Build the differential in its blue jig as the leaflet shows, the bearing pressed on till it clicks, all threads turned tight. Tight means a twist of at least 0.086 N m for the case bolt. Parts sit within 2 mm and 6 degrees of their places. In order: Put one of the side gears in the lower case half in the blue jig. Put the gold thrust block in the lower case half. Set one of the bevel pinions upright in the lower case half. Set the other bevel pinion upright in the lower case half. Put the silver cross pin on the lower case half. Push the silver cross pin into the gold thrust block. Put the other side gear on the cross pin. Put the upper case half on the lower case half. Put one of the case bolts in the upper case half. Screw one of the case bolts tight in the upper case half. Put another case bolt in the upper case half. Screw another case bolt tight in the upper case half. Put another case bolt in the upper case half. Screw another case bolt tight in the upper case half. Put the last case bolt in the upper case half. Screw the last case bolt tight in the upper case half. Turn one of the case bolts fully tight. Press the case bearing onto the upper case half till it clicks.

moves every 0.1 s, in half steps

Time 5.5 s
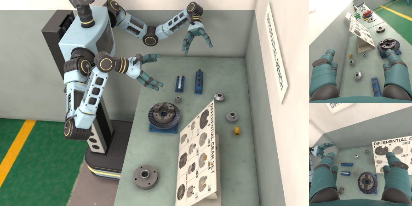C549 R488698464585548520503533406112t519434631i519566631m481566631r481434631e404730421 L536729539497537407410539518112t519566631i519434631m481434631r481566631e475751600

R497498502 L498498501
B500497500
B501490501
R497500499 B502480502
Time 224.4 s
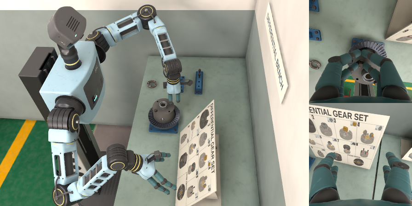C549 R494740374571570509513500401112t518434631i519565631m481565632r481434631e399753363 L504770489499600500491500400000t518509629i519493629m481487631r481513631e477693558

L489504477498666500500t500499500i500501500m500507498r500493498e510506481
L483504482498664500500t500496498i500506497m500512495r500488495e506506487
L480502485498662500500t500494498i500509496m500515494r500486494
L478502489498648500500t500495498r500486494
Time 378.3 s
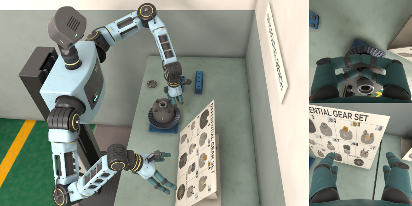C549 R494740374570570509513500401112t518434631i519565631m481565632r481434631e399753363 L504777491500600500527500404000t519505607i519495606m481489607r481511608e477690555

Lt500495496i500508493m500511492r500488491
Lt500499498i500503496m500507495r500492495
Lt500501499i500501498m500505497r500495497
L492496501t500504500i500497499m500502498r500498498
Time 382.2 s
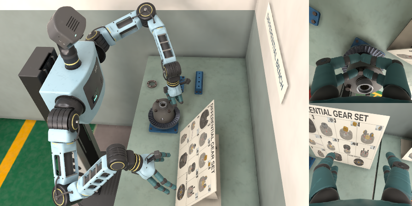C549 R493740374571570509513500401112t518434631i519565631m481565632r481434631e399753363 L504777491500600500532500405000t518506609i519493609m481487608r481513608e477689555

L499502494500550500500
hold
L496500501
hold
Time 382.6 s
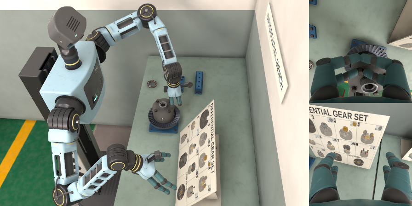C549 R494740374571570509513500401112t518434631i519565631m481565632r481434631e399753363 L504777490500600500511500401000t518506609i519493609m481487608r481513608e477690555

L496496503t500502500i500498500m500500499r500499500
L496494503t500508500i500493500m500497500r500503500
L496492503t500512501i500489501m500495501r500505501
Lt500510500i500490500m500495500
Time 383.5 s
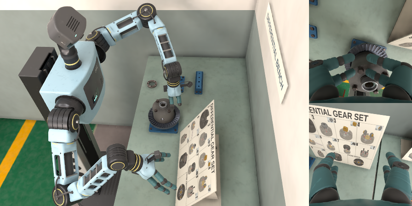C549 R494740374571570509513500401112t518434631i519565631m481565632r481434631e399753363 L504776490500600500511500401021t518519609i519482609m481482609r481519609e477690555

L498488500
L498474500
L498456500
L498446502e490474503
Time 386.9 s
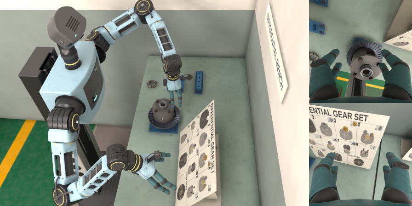C549 R494740374571570509513500401112t518434631i519565631m481565632r481434631e399753363 L504765490500600500518500402092t518554631i519445632m481446631r481555631e474685557

L495500509500458500500t500489498i500511500m500511498r500489500
L495498509500454500500t500489492i500510496m500511493r500489495
L493498509500452500500t500487485i500510490m500513486r500489488
L493500509500454500500t500485483i500514484m500516483r500485483
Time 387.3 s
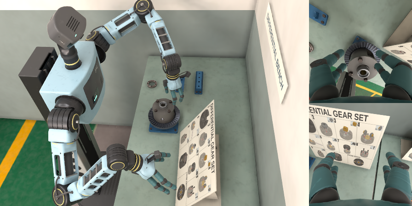C549 R494740374571570509513500401112t518434631i519565631m481565632r481434631e399753363 L504765491500600500541500409065t518539625i519457629m481459626r481542628e474684558

L495500507500458500500t500488486i500515483m500514485r500486484
L495500507500464500500t500491491i500512487m500510490r500489488
L497498506500472500500t500491495i500509490m500509493r500491491
L497498504500480500500t500492498i500508495m500508496r500492495
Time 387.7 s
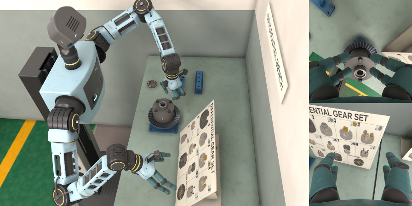C549 R494740374571570509513500401112t518434631i519565631m481565632r481434631e399753363 L503765492500600500560500420036t518525610i519473612m481474611r481527612e473684558

L497498504500486500500t500497499i500509497m500508498r500492497
Lt500497500i500503499m500505499r500497499
Lt500499499i500501499m500501499
Lt500495498i500504497m500504497r500496497
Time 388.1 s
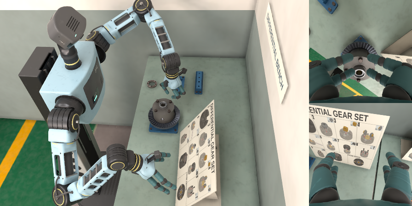C549 R494740374571570509513500401112t518434631i519565631m481565632r481434631e399753363 L503765493500600500564500423025t518520609i519479609m481481609r481521609e473683559

Lt500499500i500501500m500501500r500499500
Lt500497499i500506498m500506498r500494498
Lt500501501i500499501m500499501r500501501
L498502500i500501501m500499501r500500501
L498512500e503498494
L498526500r500500501
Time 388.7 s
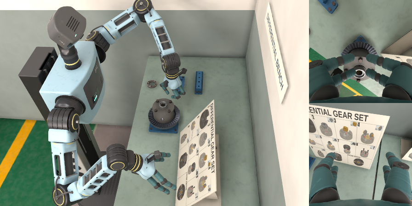C549 R494740374571570509513500401112t518434631i519565631m481565632r481434631e399753363 L503766493500600500564500423021t518518609i519481609m481482608r481519609e473684558

L498544502
L498558502
L498556502
L498546502t500495500i500505500m500505500r500495500
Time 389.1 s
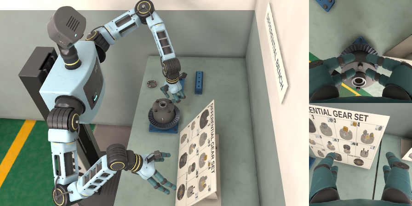C549 R494740374571570509513500401112t518434631i519565631m481565632r481434631e399753363 L503774493500600500564500423020t518518609i519482609m481482609r481519609e475686556

hold
Lt500495500i500505500r500495500
L498504500t500495500i500505500m500505500r500495500
Lt500495500i500505500m500500501r500495500
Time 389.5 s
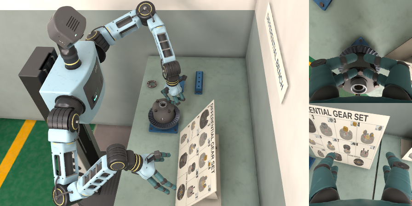C549 R493740374571570509513500401112t518434631i519565631m481565632r481434631e399753363 L503777493500600500564500423009t518513609i519487609m481487609r481513609e476688556

Lt500495500i500505500r500501500
Lt500495500i500505500m500499500r500501500
Lt500495500i500505500
Lt500499500i500501500r500500501
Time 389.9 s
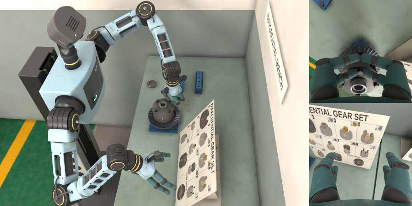C549 R493740374571570509513500401112t518434631i519565631m481565632r481434631e399753363 L503777493500600500564500423000t518506609i519493609m481487608r481513608e476688556

Lt500498497i500505496m500506497r500494497
Lt500501499i500501498m500502500r500498500
Lt500498497i500504496m500506497r500495497
Lt500501500i500500499m500502500r500499500
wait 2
Lt500498499i500503498m500504498r500496498
Lt500492494i500511491m500512491r500488491
Lt500488490i500517484m500519484r500481484
Lt500491492i500514487m500517486r500483486
Lt500495496i500509492m500512491r500488491
L498500500500504500500t500498498i500504496m500508495r500492495
L500500500500516500500t500502500i500499499m500504498r500497498
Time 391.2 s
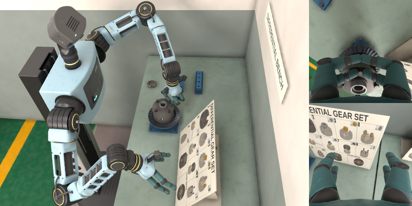C549 R494740374571570509513500401112t518434631i519565631m481565632r481434631e399753363 L503777493500600500564500423000t519506606i519495606m481488607r481511607e476688556

L500500498500526500500t500504501i500496501m500501500r500499500
L502500498500534500500i500496501m500501500r500499500
L501500496500538498500t500502501
L501502496500538498500t500496498i500506496m500508495r500491495
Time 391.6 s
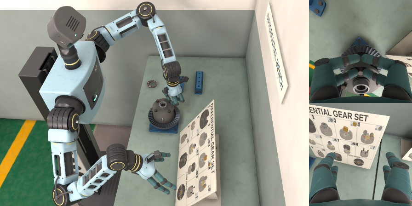C549 R494740374571570509513500401112t518434631i519565631m481565632r481434631e399753363 L503777492500600499551500414002t518509607i519491607m481487608r481512608e476688556

L501502496500538498500t500490492i500514488m500516487r500484487
L501502496500538500500t500487489i500518483m500520481r500480481
L499500496500534500500t500491493i500513488m500519484r500482484
L498500498500524500500t500495496i500508494m500515489r500486489
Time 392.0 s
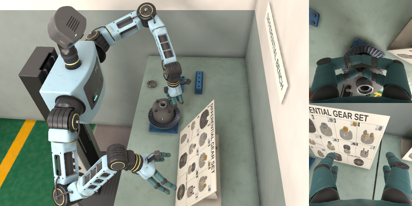C549 R494740374571570509513500401112t518434631i519565631m481565632r481434631e399753363 L504777491500600499533499406000t519506605i519496604m481489607r481511607e477689555

Lt500498498i500503497m500510493r500490493
Lt500501501i500499501m500506497r500494497
Lt500504503i500494503m500501500r500499500
L494500501t500505502i500494503m500500501
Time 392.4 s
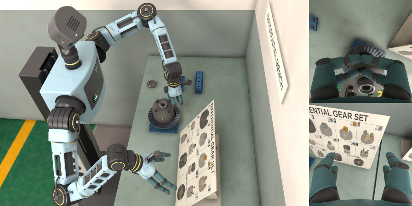C549 R494740374571570509513500401112t518434631i519565631m481565632r481434631e399753363 L504777491500600499528499404000t519508607i519494605m481488608r481512608e477689555

Lm500501500r500499500
Lt500497497i500505496m500508494r500491494
Lt500490492i500514488m500516487r500484487
Lt500486489i500518483m500520482r500480481
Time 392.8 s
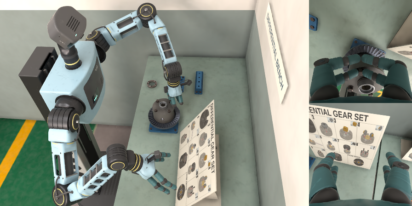C549 R494740374571570509513500401112t518434631i519565631m481565632r481434631e399753363 L504777491500600499528499404000t518507605i519494604m481488607r481511608e477690555

Lt500490493i500513488r500481483
Lt500494496i500508494m500516487r500484487
Lt500498499i500504498m500512491r500488491
L494500501500506500500t500501500i500500501m500508494r500492494
L494500499502516500500t500504502i500496503m500503498r500496498
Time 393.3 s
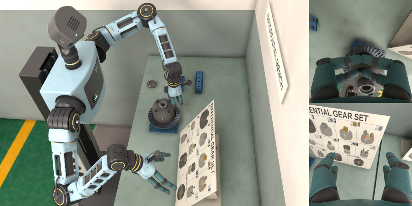C549 R494740374571570509513500401112t518434631i519565631m481565632r481434631e399753363 L504777491500600499526499404000t519507605i519495604m481489607r481511608e477690555

L496500497502526498500t500505503i500493504m500500501r500499500
L495500495500534498500r500499500e503500492
L495500495500538498500t500497498i500503497m500508495r500492495
L495502495500538500500t500490493i500513489m500516488r500484488
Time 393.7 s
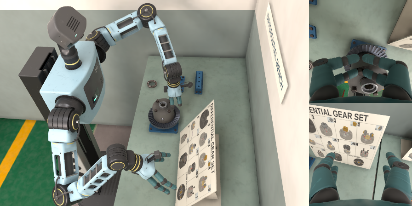C549 R494740374571570509513500401112t518434631i519565631m481565632r481434631e399753363 L504777490500600500509500400001t519509606i519492606m481488608r481512608e477689554

L496502497500538500500t500487489i500518483m500520482r500480482
L494500497500538500500t500491492i500514488
L492500497500534500500t500494496i500508494m500516486r500484486
L492500499500524498500t500498499i500504498m500512491r500488491
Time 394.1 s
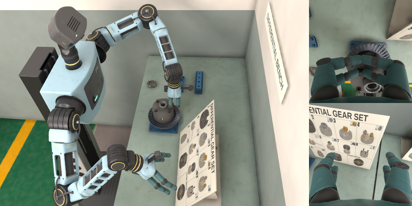C549 R494740374571570509513500401112t518434631i519565631m481565632r481434631e399753363 L505777489500600500490500400000t519506604i519496603m481489608r481511608e477690554

Lt500501501i500500501m500508495r500492495
Lt500504502i500495503m500503498r500496498
Lt500505503i500492504m500500499r500499500
Lm500500499
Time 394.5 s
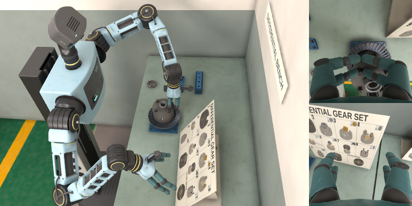C549 R494740374571570509513500401112t518434631i519565631m481565632r481434631e399753363 L504777489500600500486500401003t519510607i519491606m481487608r481512608e477690554

Lt500497499i500503498m500508495r500492495
Lt500490492i500514489m500516487r500484487
Lt500487489i500519483m500520482r500480482
Lt500490492i500514488
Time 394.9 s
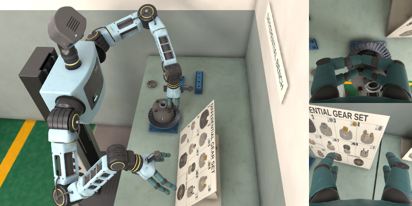C549 R494740374571570509513500401112t518434631i519565631m481565632r481434631e399753363 L504777489500600500486500401000t519507605i519496603m481489608r481511608e477690554

Lt500494496i500508494m500516487r500484486
Lt500498499i500504498m500512491r500487491
Lt500501501i500500501m500508495r500492495
Lt500502501i500498501m500507496r500493496
L497496504t500507502i500492503m500502498r500498498
Lt500513503i500485504m500496500r500504500
L496496503t500514503i500484504m500493501r500506501
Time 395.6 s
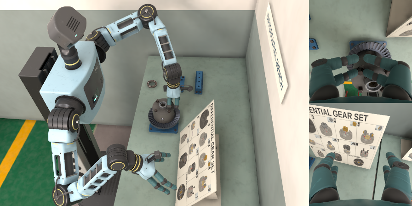C549 R494740374571570509513500401112t518434631i519565631m481565632r481434631e399753363 L504777489500600500486500401013t519516608i519487607m481486608r481514608e477690554

L498496502t500509502m500493501r500506501
L498496502t500503501i500495502m500495501r500505501
Lm500498500r500502500
Lt500499500i500501501
Lt500498500
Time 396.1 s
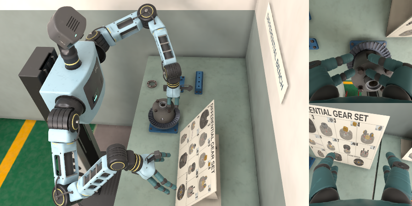C549 R494740374571570509513500401112t518434631i519565631m481565632r481434631e399753363 L504776489500600500486500401025t519520609i519480609m481481609r481519609e477690554

hold
Li500501500
Li500501500
hold
Lt500499500i500501500
Li500501500
L498494502
L498480502
L499470504500488500500
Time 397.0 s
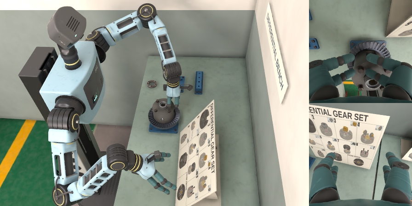C549 R494740374571570509513500401112t518434631i519565631m481565632r481434631e399753363 L504775489501600500486500401021t519519609i519481609m481481609r481519609e477690554

L497468506500464500500
L495474511500438500500e491480507
L494484513500420500500e492480503
L494492515500410502500
